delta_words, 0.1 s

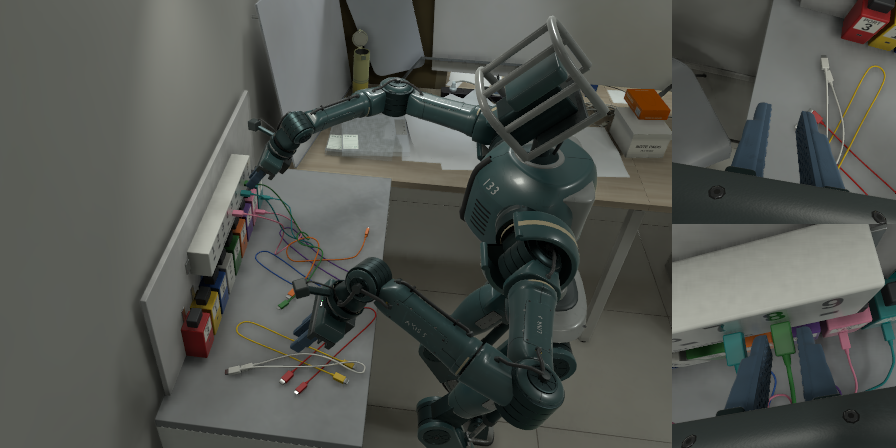R -195 972 1297, -57 82 9, 14 -1 99, 22. L -51 915 740, -56 82 7, 13 0 99, 22. Base. Camera 1175, 1 65 76, 100 -2 0

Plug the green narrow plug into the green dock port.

R right 4 up 6 near 1 tipaway 0 B500500500
